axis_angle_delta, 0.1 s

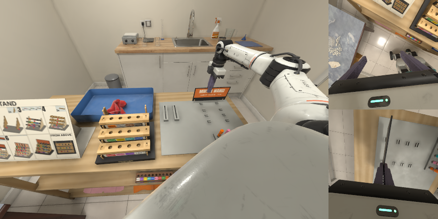R 442 -655 137, 1 0 -100, -84 55 0, 3. L 380 330 324, 0 0 -100, 0 -100 0, 128. Base. Head -37 45. Camera 135 -49 562, 56 -43 -71, -60 -80 0

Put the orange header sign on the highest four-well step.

right position: 1.4 4.1 1.5; rotation: 0.74 0.67 -0.06 0.1; gripper: 0.0
left position: 0.0 0.0 0.0
base: 0.0 0.0 0.0
